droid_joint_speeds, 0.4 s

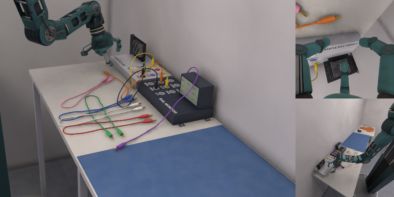R joints -6 13 91 -18 -97 -35, 556 34 79, 62 17 -77, 51 66 55, 70, tips 0 -44 153, 37 22 152, -37 22 153. Torso joints 779. Base. Camera -589 -1072 677, 71 54 -45, 63 -77 6

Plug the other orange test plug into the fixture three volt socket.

[0.18, 0.07, -0.03, 0.31, -0.28, -0.01, 0.73, 0.000, 0.043, 0.000, -0.033, -0.019, 0.000, 0.035, -0.019, 0.000, 0.000, 0.000, 0.000, 0.000]
